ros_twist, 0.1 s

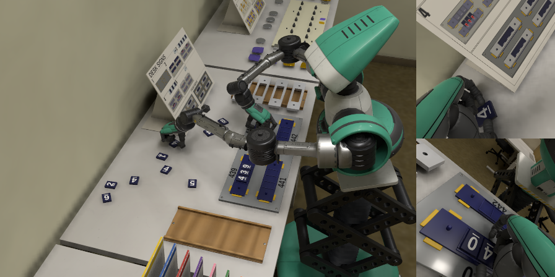R 330 -231 793, 2 -1 -100, -96 27 -2, 31, tips 16 16 107, 16 80 108, 6 44 71, -10 41 63, -22 40 57. L 668 -149 778, 1 1 -100, -77 64 0, 15, tips 17 -25 106, 17 -66 107, 6 -44 71, -10 -40 63, -21 -39 57. Base. Camera 493 1396 2023, 2 -79 -62, -100 -3 0

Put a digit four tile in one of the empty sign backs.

right_twist: {linear: {x: 0.032, y: 0.014, z: 0.062}, angular: {x: 0.00, y: 0.01, z: -0.13}}
right_gripper: {position: 0.030}
right_thumb: {thumb_x: 0.000, thumb_y: 0.000, thumb_z: 0.000}
right_index: {index_x: 0.000, index_y: 0.000, index_z: 0.000}
right_middle: {middle_x: 0.000, middle_y: 0.000, middle_z: 0.011}
right_ring: {ring_x: 0.000, ring_y: 0.000, ring_z: 0.000}
right_little: {little_x: -0.002, little_y: 0.000, little_z: 0.012}
left_twist: {linear: {x: -0.017, y: 0.020, z: 0.072}, angular: {x: 0.00, y: 0.00, z: -0.09}}
left_gripper: {position: 0.000}
left_thumb: {thumb_x: 0.002, thumb_y: -0.015, thumb_z: 0.001}
left_index: {index_x: 0.000, index_y: 0.017, index_z: -0.002}
left_middle: {middle_x: 0.000, middle_y: 0.000, middle_z: -0.010}
left_ring: {ring_x: 0.000, ring_y: 0.000, ring_z: 0.000}
left_little: {little_x: 0.006, little_y: -0.011, little_z: -0.015}
cmd_vel: {linear: {x: 0.000, y: 0.000}, angular: {z: 0.00}}
